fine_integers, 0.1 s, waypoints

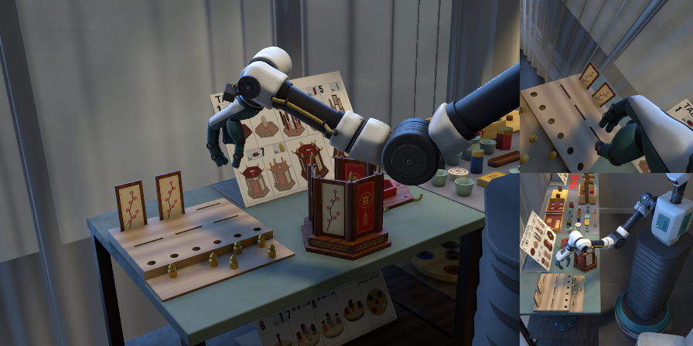R 643 -293 198, 0 1 -100, 95 -30 -1, 20, tips 15 29 125, 24 64 125, 7 64 126, -10 40 66, -21 39 60. Base. Camera 196 790 611, 31 -88 -36, -95 -31 -5
64272,-29319,19765,-25239,-18473,-78,2019,1488,2913,12456,2366,6448,12502,659,6416,12558,-1003,4049,6604,-2127,3903,5990,0,0,0

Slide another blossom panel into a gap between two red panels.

67248,-29048,18436,-27337,-15440,16,2031,1492,2859,12511,2369,6452,12500,661,6410,12560,-1008,4061,6588,-2098,3900,5982,83,-15,2
